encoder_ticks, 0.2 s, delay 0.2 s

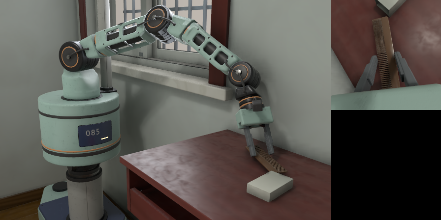R joints -31 67 -29 57 4 33 51, 840 175 16, 53 -21 -82, -47 -88 -7, 38. Torso joints 55. Camera 1332 -500 350, -78 57 -26, 58 81 1
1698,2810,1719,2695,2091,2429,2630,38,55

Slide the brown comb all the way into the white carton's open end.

1708,2840,1706,2637,2093,2464,2655,29,55
